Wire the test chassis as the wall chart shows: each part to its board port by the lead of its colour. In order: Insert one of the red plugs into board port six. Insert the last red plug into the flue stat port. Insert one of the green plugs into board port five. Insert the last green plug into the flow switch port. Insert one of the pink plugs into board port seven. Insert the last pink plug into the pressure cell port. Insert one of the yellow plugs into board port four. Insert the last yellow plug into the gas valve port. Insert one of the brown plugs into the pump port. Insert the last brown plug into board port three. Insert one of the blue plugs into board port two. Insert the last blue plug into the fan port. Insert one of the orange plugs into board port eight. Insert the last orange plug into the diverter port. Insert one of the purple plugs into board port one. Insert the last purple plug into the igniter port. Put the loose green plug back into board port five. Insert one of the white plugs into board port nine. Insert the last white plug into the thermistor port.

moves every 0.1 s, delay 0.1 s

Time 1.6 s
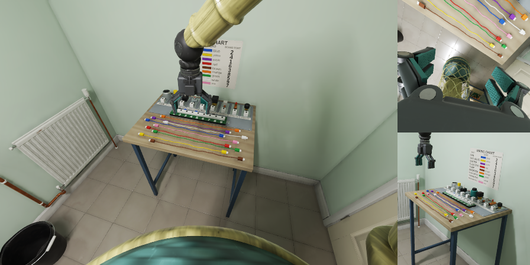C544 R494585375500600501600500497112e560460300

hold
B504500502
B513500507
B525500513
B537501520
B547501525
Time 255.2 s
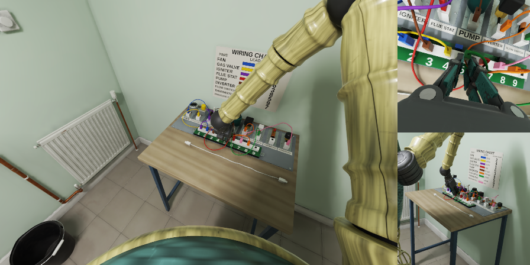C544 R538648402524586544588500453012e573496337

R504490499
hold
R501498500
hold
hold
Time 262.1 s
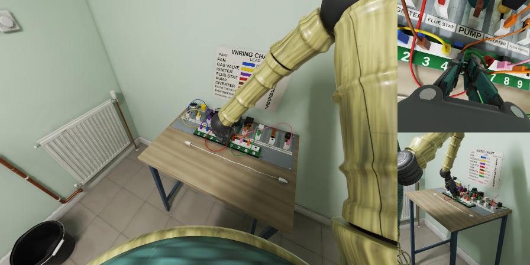C544 R539652402524586544588500452018e573499339

hold
R500497498
R498491496
R495482492
R493474488
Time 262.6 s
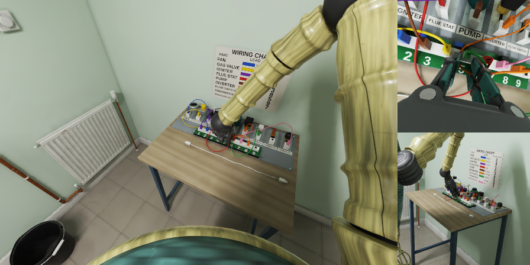C544 R538649401524586545588500453026e573496337

R492468485
R492465485
R492466485
R492468486
R494474488e504482482
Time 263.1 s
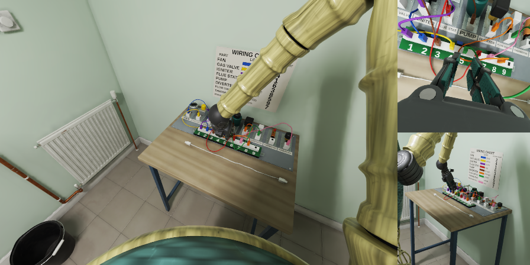C544 R534633394524586545588500453026e572484327

R496481492
R498490496
R498496499
R499499500
hold
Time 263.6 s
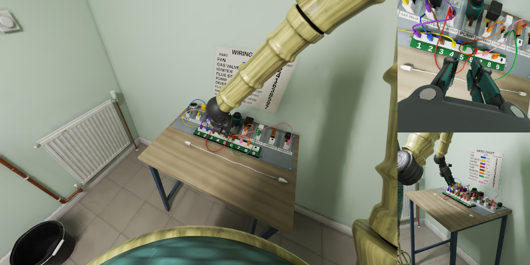C544 R532624390524586545588500453026e573478321

hold
hold
hold
hold
hold
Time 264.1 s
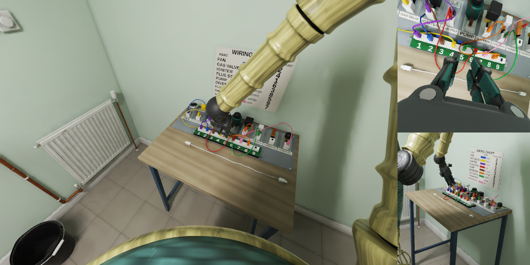C544 R532625390524586545588500453026e573478321

R504499497497497500500
R508497493494493501503
R515495489490489502500
R521495485486486502503
R524495483484483501500e562510488
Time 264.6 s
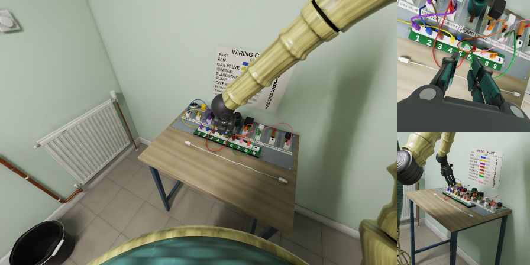C544 R537623386517591537593497464031e588477317

R526495482482481501500
R528496480481480501500
R529496479480479500504e562528489
R530498478479478499500
R531500478479478498500
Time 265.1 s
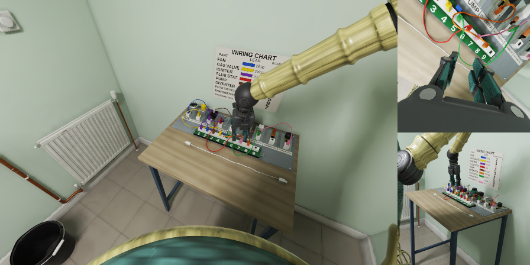C544 R550621377509599512600492499036e616487312

R532501477480478497500
R532503477480477496505e521518499
R532506477481478494500e512515504
R532509477482478492500e504510507
R532512478484477491500e497507510
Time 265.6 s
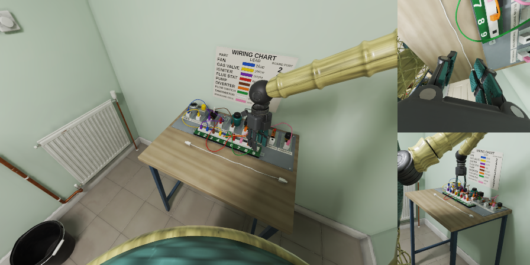C544 R570623363518596478588494546041e631498311

R532514478485477489500e491504512
R532516478486477488500e487503514
R532517479486477488500e486504515
R529520482487479488500e483505519
R525523484489482488500e480508523
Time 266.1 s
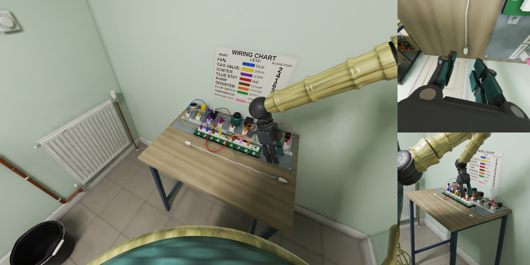C544 R588631352547582468560497580041e626501317

R518526488491487489500e478513527
R511529492493492491500e476518529
R505526496495496493500e479518526
R502520499497498495500e484516520
R500511500499499497500
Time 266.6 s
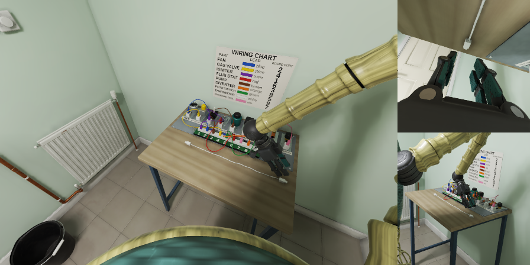C544 R595646347565568467545501589041e616509330

R500504499
hold
hold
R501502499498501497496
R503504497497501493489
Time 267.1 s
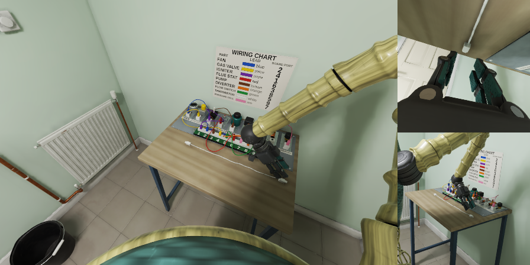C544 R595648347567567467544500590041e613511333

R505507496496501490500
R507508495495501489496
R506508496495500490500e483516517
R505509496496500492497
R504510498497500495500
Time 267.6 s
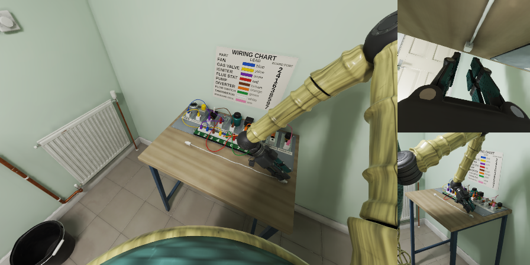C544 R598651345576552461546500589026e605516340

R503510498
R501509498500500499500
R501508499
hold
hold
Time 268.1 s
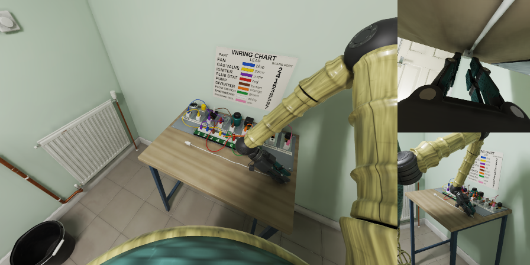C544 R600657344578547460546500589023e601522344

R499500500500500500485
hold
hold
hold
hold
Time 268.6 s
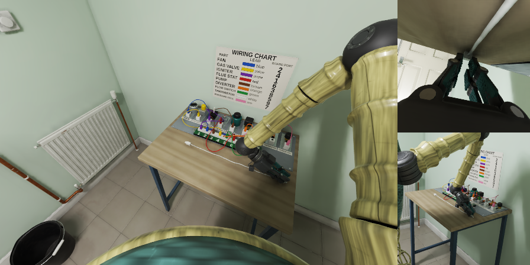C544 R600657344578547460546500589015e601522344

hold
R499492498
R498483497e505487492
R497472496500500501500e508477486
R496464496501501502500e510469480
R495460503504501507500e520463470
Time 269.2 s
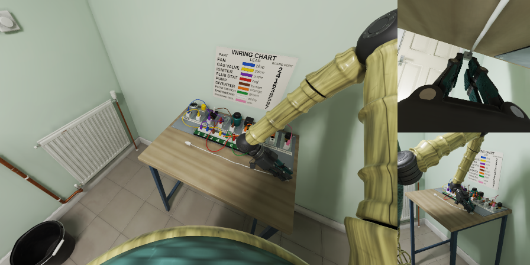C544 R598646343577549460546499589015e604512338

R493459510506500513500e531462460
R493463518509500518500e542468453
R493468525511500522500e550478449
R493471528512501524500e555488448
R492474530513501526500e556499449
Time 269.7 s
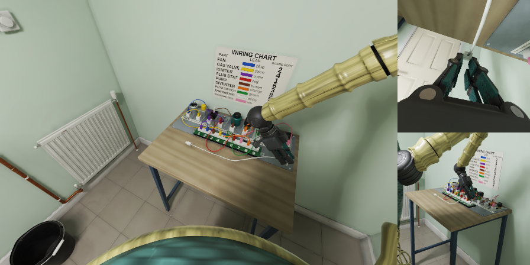C544 R594627353554579471546500589015e628498313

R492479531514500527500e555510452
R491484531515500527500e553520456
R491490532515500527500e550529462
R491494533515500528500e548537466
R491500533515500528500e544543470
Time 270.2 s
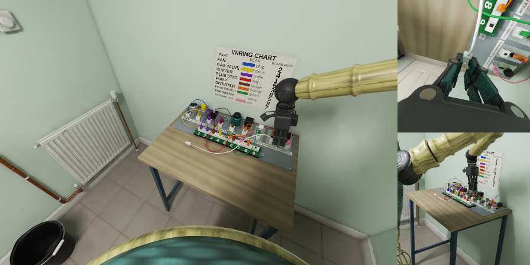C544 R590619369513599493546500589015e650505295

R490503532515500528500e540548474
R490507530514500527500e534549479
R492512528513501524500e527546484
R494520522510501519500
R496527515508501514500
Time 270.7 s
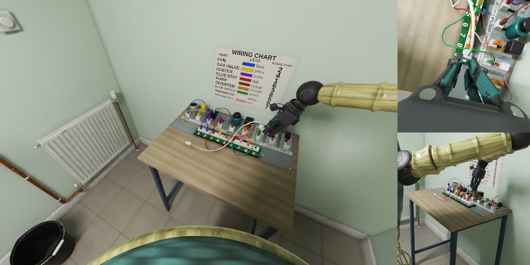C544 R585623385464592518546501589015e670531283

R497531508505501508500
R498533502
R499527499
R499519499500500500500
R499510499
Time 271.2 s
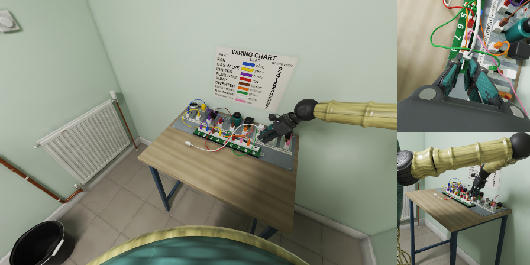C544 R584637388458588522546500589015e671538285

hold
hold
hold
hold
R501507498
R502514496
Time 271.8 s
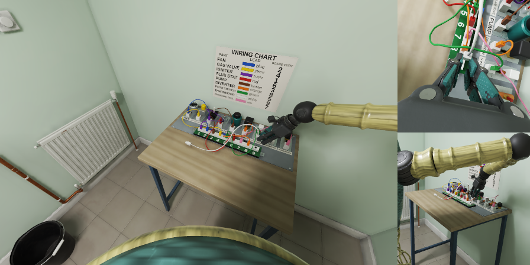C544 R584639387458588522546500589015e671539286

R503518496e503510500
R503519496499500500500
R502517497
R500513498
R499509499
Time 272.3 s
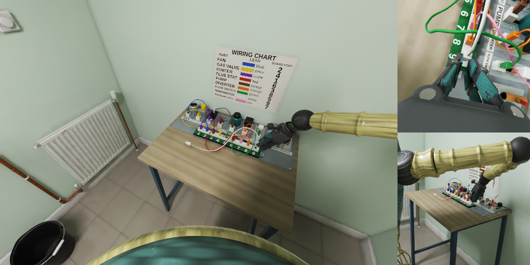C544 R586649386458588521546501589015e671543287

R500507500
R500506500
R499506500
hold
hold
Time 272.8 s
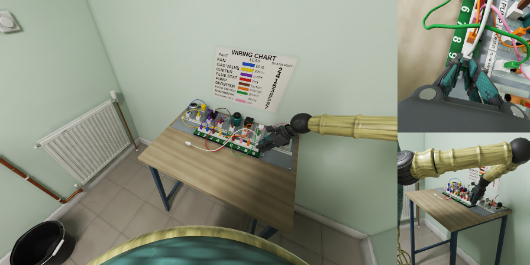C544 R586651386457588521546501589015e671544288

hold
R499505500
R499508500
R499510500
R499512500
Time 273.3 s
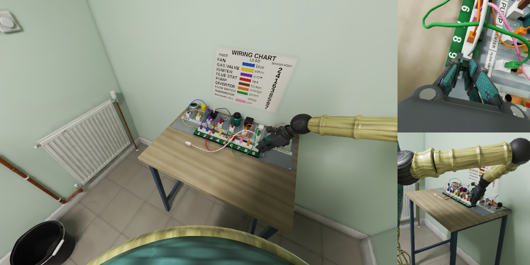C544 R586653386457588522546501589015e671544289

R499509500
R499509500
R499507500
R499505500
R499502500
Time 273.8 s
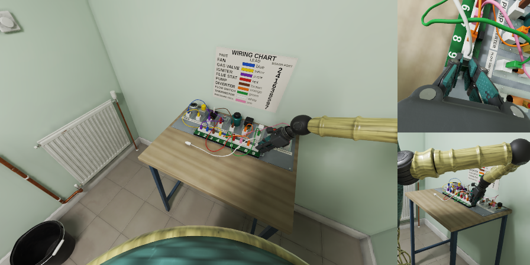C544 R586653386457587522546501589015e672545288

R499500500
R499499500
hold
hold
hold
R499499500500500500511
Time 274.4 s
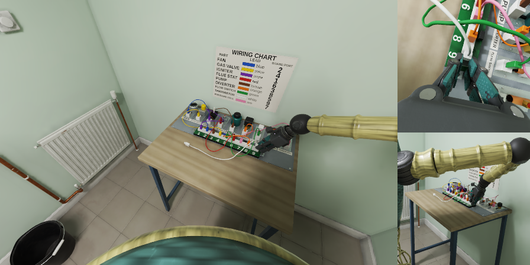C544 R586653386458588521546501589015e671543289

hold
hold
hold
R501497499
R504491498
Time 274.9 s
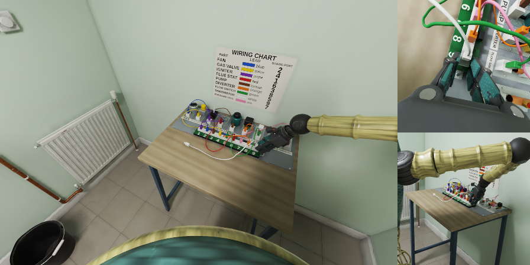C544 R586652385458588521546501589026e671543288

R508482496e508503484
R512472493
R516467494
R519465501
R520471512
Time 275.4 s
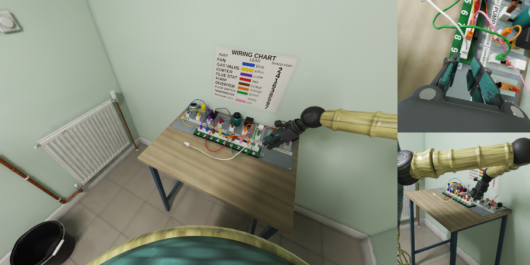C544 R594638384458588522546501589026e676543277

R519482526499500498500
R517492537
R514497540500499498500e487495528
R511502535500499498500e487499528
R504511527e488500525
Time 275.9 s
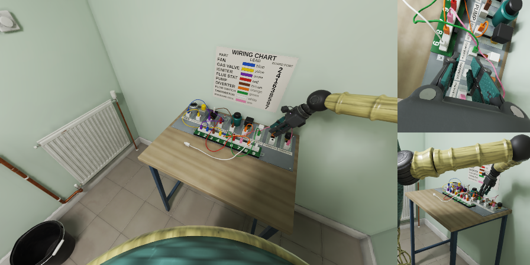C544 R603633401460590520545501589026e671540287

R498518519e490502521
R494518511e493503515
R494513505e496503509
Re498502504
hold
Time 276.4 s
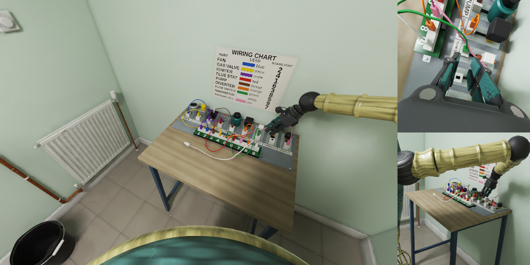C544 R601640407460590520545500589026e667541295

R499499499
hold
R499500500
hold
hold
R499499500
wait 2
R496506501500500499497
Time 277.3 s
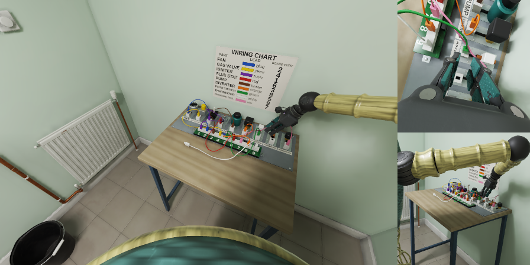C544 R601640407460590520546500589026e667541295

R493512502
R491515503
R492516503
R493514503
R494511502
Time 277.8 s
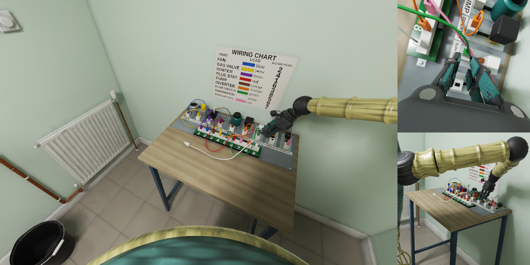C544 R597648409461590520546500589023e664542300

R495509501
R496508501
R497505501
hold
hold
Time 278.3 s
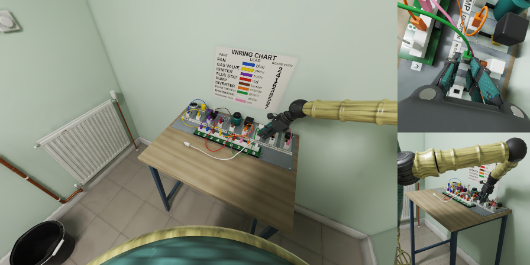C544 R596651410461590520546500589023e663543302

R499499500500500500484
hold
hold
hold
hold
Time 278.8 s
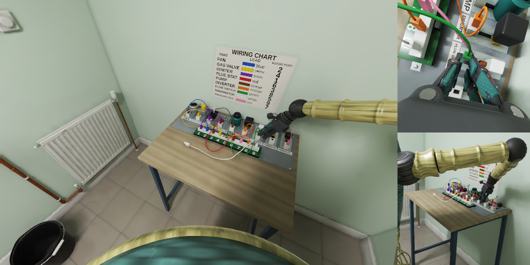C544 R596651410461590520546500589015e663543302

hold
R500502500
R500504500
R501507500e501506501
R500510500
R500510500
hold
